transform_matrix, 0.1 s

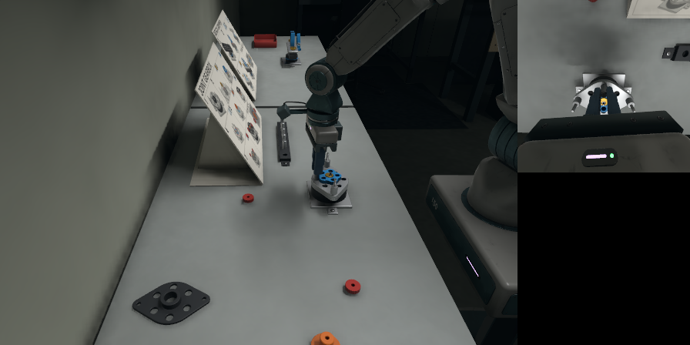R 454 -106 85, 1 0 -100, 12 -99 0, 10. Camera 572 650 563, 2 -84 -55, -100 -2 -1
matrix: 0.993 0.118 0.007 0.454 0.118 -0.993 0.001 -0.106 0.007 0.000 -1.000 0.085; gripper: 0.010

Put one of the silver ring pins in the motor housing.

matrix: 0.993 0.118 0.007 0.453 0.118 -0.993 0.001 -0.107 0.007 0.000 -1.000 0.079; gripper: 0.000
